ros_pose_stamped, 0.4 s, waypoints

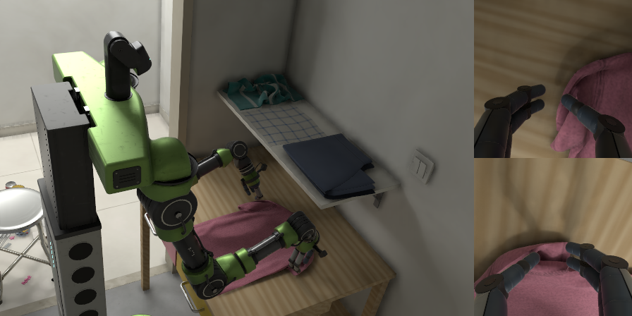R 617 -173 790, -1 0 -100, -95 -31 1, 36, tips 0 -27 146, 12 26 147, -12 26 147. L 644 227 789, 33 13 -93, 15 -98 -8, 22, tips 0 20 145, 12 -19 147, -12 -19 147. Base. Camera -272 -1109 2104, 42 70 -58, 89 -45 10
right_pose: {position: {x: 0.6165, y: -0.1728, z: 0.7900}, orientation: {x: 0.809, y: -0.587, z: -0.007, w: 0.003}}
right_gripper: {position: 0.0361}
right_thumb: {thumb_x: 0.0000, thumb_y: -0.0272, thumb_z: 0.1457}
right_index: {index_x: 0.0115, index_y: 0.0259, index_z: 0.1469}
right_middle: {middle_x: -0.0115, middle_y: 0.0259, middle_z: 0.1471}
left_pose: {position: {x: 0.6436, y: 0.2270, z: 0.7891}, orientation: {x: -0.981, y: -0.068, z: -0.175, w: 0.055}}
left_gripper: {position: 0.0220}
left_thumb: {thumb_x: 0.0000, thumb_y: 0.0202, thumb_z: 0.1452}
left_index: {index_x: 0.0115, index_y: -0.0189, index_z: 0.1467}
left_middle: {middle_x: -0.0115, middle_y: -0.0188, middle_z: 0.1466}
base: {forward: 0.0000, left: 0.0000, turn_left: 0.000}

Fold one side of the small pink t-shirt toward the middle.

right_pose: {position: {x: 0.6239, y: -0.1703, z: 0.7797}, orientation: {x: 0.809, y: -0.587, z: -0.007, w: 0.003}}
right_gripper: {position: 0.0359}
right_thumb: {thumb_x: 0.0000, thumb_y: -0.0267, thumb_z: 0.1461}
right_index: {index_x: 0.0115, index_y: 0.0254, index_z: 0.1468}
right_middle: {middle_x: -0.0115, middle_y: 0.0255, middle_z: 0.1470}
left_pose: {position: {x: 0.6409, y: 0.2181, z: 0.7806}, orientation: {x: -0.986, y: -0.068, z: -0.138, w: 0.058}}
left_gripper: {position: 0.0226}
left_thumb: {thumb_x: 0.0000, thumb_y: 0.0205, thumb_z: 0.1452}
left_index: {index_x: 0.0115, index_y: -0.0194, index_z: 0.1469}
left_middle: {middle_x: -0.0115, middle_y: -0.0191, middle_z: 0.1470}
base: {forward: -0.0002, left: -0.0001, turn_left: 0.000}
